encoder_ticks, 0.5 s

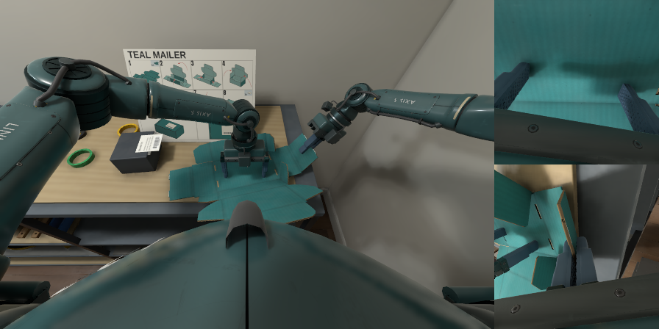R joints 85 42 -108 72 -49 64 1, 518 -188 58, -13 54 -83, 19 -81 -56, 3. L joints 90 9 -115 80 -80 68 69, 448 7 25, -11 0 -99, 2 -100 0, 110. Torso joints 458. Base. Head 0 52. Camera 105 0 509, 62 0 -79, 0 -100 0
3020,2525,817,2862,1486,2774,2057,3,3069,2150,745,2960,1143,2820,2831,110,458,0,0,2048,2048,2639

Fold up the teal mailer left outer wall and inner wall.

3031,2575,804,2932,1466,2738,2099,5,3086,2153,757,2970,1158,2841,2827,110,458,0,0,2048,2048,2639
